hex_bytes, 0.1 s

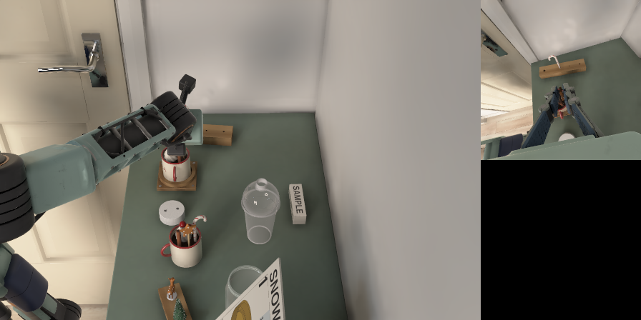R -112 858 966, -1 74 68, 100 0 1, 13. Camera 1842, 1 69 72, 100 -1 0

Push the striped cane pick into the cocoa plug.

800800800800800800DB3
